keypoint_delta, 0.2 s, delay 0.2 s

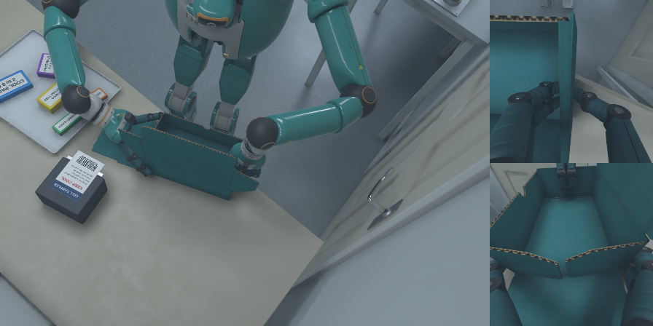R -59 1086 544, 83 50 -23, -27 0 -96, 126, tips 0 -93 133, 12 79 143, -12 76 145. L 165 1080 484, -7 100 2, 95 8 -30, 5, tips 0 10 145, 12 -13 144, -12 -13 145. Base. Camera 1963, 15 89 42, 99 -17 0

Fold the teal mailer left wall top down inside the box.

R501502500500500494500500503t500525512i500485506m500480506 L485492501536496478514503502t500512500i500488501m500489501 B500500500
